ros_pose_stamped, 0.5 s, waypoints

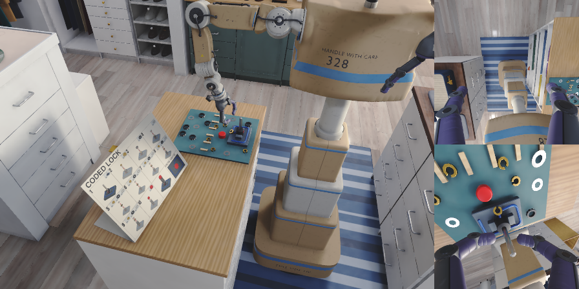R 12 -442 123, -16 35 -92, -92 29 27, 31, tips 0 -24 130, 0 23 131. L 396 82 616, 1 0 -100, 0 -100 0, 126, tips 0 75 146, 0 -74 147. Base. Camera 1119 -258 1062, -69 -16 -70, -22 98 -1
right_pose: {position: {x: 0.0117, y: -0.4422, z: 0.1231}, orientation: {x: -0.563, y: 0.803, z: 0.192, w: 0.037}}
right_gripper: {position: 0.0305}
right_thumb: {thumb_x: 0.0000, thumb_y: -0.0242, thumb_z: 0.1304}
right_index: {index_x: 0.0000, index_y: 0.0230, index_z: 0.1310}
left_pose: {position: {x: 0.3960, y: 0.0825, z: 0.6161}, orientation: {x: 1.000, y: -0.001, z: 0.007, w: 0.000}}
left_gripper: {position: 0.1261}
left_thumb: {thumb_x: 0.0000, thumb_y: 0.0745, thumb_z: 0.1460}
left_index: {index_x: 0.0000, index_y: -0.0741, index_z: 0.1465}
base: {forward: 0.0000, left: 0.0000, turn_left: 0.000}

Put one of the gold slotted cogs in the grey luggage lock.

right_pose: {position: {x: 0.0119, y: -0.4504, z: 0.0566}, orientation: {x: -0.710, y: 0.664, z: 0.218, w: 0.093}}
right_gripper: {position: 0.0310}
right_index: {index_x: 0.0000, index_y: 0.0231, index_z: 0.1309}
left_pose: {position: {x: 0.3961, y: 0.0824, z: 0.6161}, orientation: {x: 1.000, y: -0.001, z: 0.006, w: 0.000}}
